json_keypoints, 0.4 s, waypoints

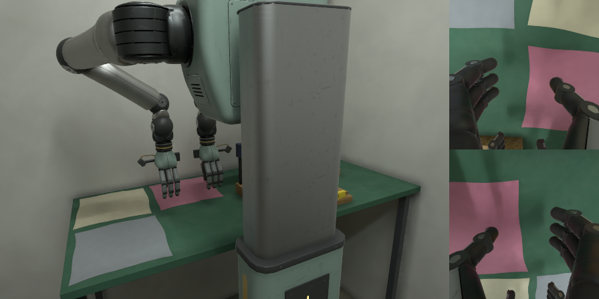R 425 -24 83, -3 0 -100, -100 0 3, 71, tips 0 -46 145, 23 43 147, 0 43 147, -23 44 147. L 423 144 85, -1 0 -100, 100 -1 -1, 71, tips 0 45 145, 23 -44 147, 0 -43 147, -23 -44 146. Base. Camera -556 349 490, 88 -40 -26, -42 -91 -3
{"right": {"points": [428.6, -23.6, 203.2, 470.9, -23.9, 82.0, 379.5, -23.5, 84.6], "thumb": [0.0, -45.7, 144.9], "index": [23.0, 43.2, 147.0], "middle": [0.0, 43.5, 146.7], "ring": [-23.0, 43.7, 146.7]}, "left": {"points": [424.6, 143.9, 204.7, 468.4, 143.7, 84.1, 377.4, 145.0, 85.4], "thumb": [0.0, 45.3, 145.0], "index": [23.0, -43.7, 146.8], "middle": [0.0, -43.5, 146.8], "ring": [-23.0, -43.5, 146.3]}, "base": [0.0, 0.0, 0.000]}

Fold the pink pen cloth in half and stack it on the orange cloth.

{"right": {"points": [520.0, -30.6, 180.0, 563.3, -30.7, 58.9, 471.1, -30.4, 61.1], "thumb": [0.0, -46.1, 144.9], "index": [23.0, 43.6, 147.0], "middle": [0.0, 43.8, 146.7]}, "left": {"points": [519.5, 136.4, 181.2, 563.5, 136.1, 60.5, 471.7, 137.5, 62.0], "thumb": [0.0, 45.2, 144.9], "index": [23.0, -44.1, 146.8], "middle": [0.0, -43.8, 146.8], "ring": [-23.0, -43.9, 146.3]}}
